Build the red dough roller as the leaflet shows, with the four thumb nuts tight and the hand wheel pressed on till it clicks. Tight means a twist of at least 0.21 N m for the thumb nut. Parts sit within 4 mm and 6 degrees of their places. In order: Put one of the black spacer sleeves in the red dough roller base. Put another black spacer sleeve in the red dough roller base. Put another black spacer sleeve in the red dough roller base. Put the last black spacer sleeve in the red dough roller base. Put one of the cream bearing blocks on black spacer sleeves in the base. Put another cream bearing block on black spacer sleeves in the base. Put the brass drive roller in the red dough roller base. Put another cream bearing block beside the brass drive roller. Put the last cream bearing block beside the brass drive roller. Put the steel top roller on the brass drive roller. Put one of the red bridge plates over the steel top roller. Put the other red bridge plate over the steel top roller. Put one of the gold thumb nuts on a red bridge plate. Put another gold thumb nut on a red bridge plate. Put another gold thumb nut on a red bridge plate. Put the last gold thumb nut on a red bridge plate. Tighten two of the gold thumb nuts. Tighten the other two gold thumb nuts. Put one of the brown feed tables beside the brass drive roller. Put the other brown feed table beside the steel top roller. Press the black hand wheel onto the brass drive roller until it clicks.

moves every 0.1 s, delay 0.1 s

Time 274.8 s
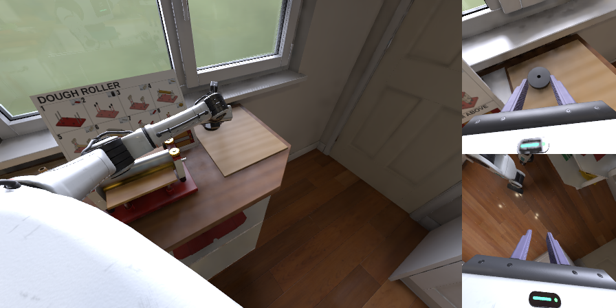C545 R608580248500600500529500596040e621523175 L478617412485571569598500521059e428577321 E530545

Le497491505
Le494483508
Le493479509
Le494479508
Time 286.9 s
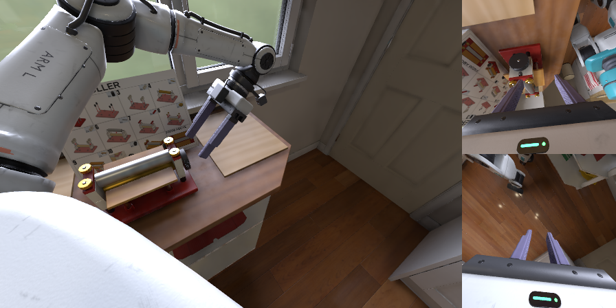C545 R608580248500600500529500596040e621523175 L476582338439571465550500413084e454511326 E530545

L508489504e516489491
hold
hold
hold
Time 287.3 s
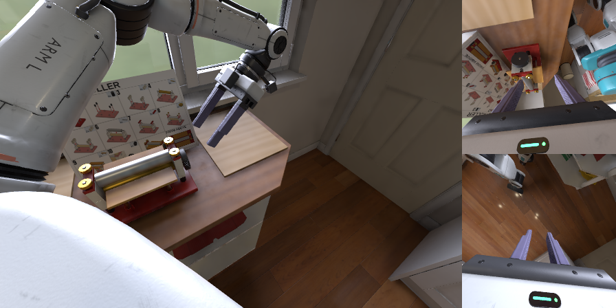C545 R608580248500600500529500596040e621523175 L480576340439571465550500413084e462506322 E530545

hold
hold
hold
hold
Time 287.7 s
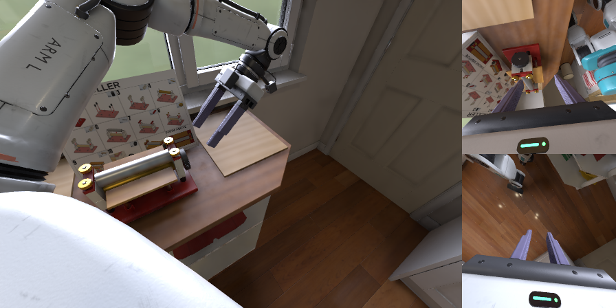C545 R608580248500600500529500596040e621523175 L480576340439571465550500413084e462506323 E530545

hold
hold
hold
hold
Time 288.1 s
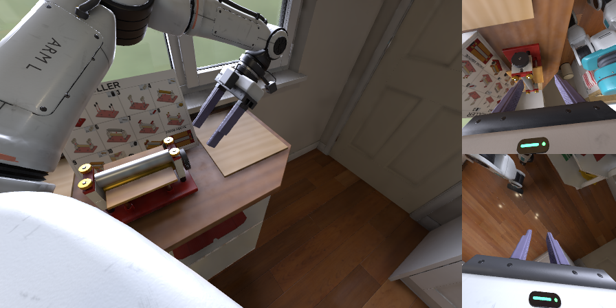C545 R608580248500600500529500596040e621523175 L480576340439571465550500413084e462506323 E530545

done
